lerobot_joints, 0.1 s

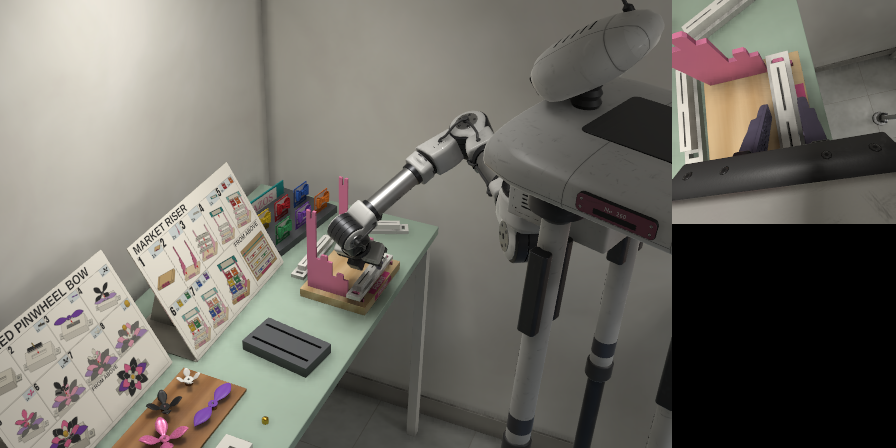R joints 39 98 -116 118 -114 99 153, 683 -32 859, 20 -61 -77, -95 -31 0, 33. Torso joints 677. Base. Camera -504 1304 2113, 59 -60 -54, -72 -70 0
{"j1.pos": 39.5, "j2.pos": 98.0, "j3.pos": -115.5, "j4.pos": 118.1, "j5.pos": -113.9, "j6.pos": 98.9, "j7.pos": 152.9, "grip.pos": 30, "t1.pos": 677.1, "forward.pos": 0.0, "left.pos": 0.0, "turn_left.pos": 0.0}

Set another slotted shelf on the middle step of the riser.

{"j1.pos": 39.9, "j2.pos": 100.4, "j3.pos": -112.1, "j4.pos": 120.4, "j5.pos": -110.4, "j6.pos": 101.2, "j7.pos": 153.1, "grip.pos": 30, "t1.pos": 677.2, "forward.pos": 0.0, "left.pos": 0.0, "turn_left.pos": 0.0}
